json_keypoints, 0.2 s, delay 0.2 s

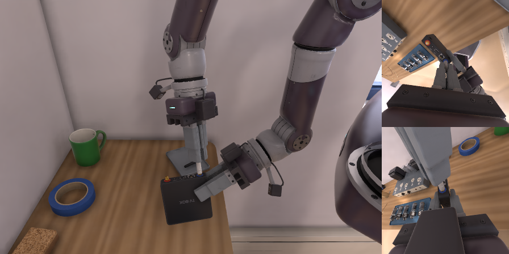R 350 180 142, 42 75 -51, 72 -62 -32, 25. L 373 170 218, -33 13 -94, -5 -99 -13, 8. Camera 101 486 553, 57 -61 -54, -72 -69 3
{"right": {"points": [298.9, 90.2, 202.8, 333.7, 194.2, 149.2, 365.8, 166.6, 135.0]}, "left": {"points": [412.2, 153.9, 330.4, 372.4, 156.4, 216.4, 373.8, 183.7, 219.9]}}

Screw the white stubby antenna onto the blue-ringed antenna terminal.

{"right": {"points": [299.0, 90.0, 203.1, 337.1, 191.1, 148.1, 362.3, 169.6, 137.1]}, "left": {"points": [412.1, 153.0, 330.4, 371.9, 145.5, 214.9, 374.3, 194.5, 221.5]}}
